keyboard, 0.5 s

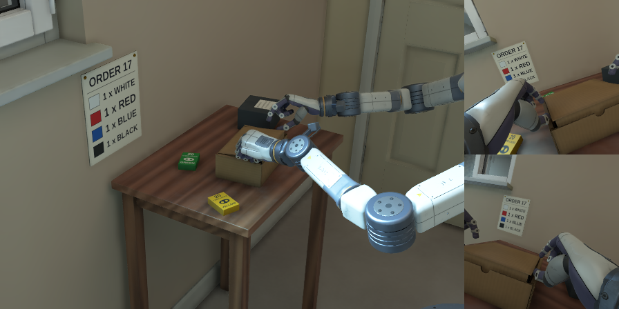R 142 826 1712, -72 66 -22, -69 -65 33, 15, tips 13 26 124, 15 68 125, 7 43 74, -10 40 66, -22 39 60. L 58 830 1524, -29 77 57, 78 54 -33, 13, tips 14 -28 124, 15 -68 125, 7 -44 75, -10 -40 67, -22 -39 60. Base. Camera 927, 1 48 88, 100 -2 0

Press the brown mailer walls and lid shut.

R> a1 r7 w1 thumb 2 0 0 L> a1 r8 z4 thumb 1 1 -1
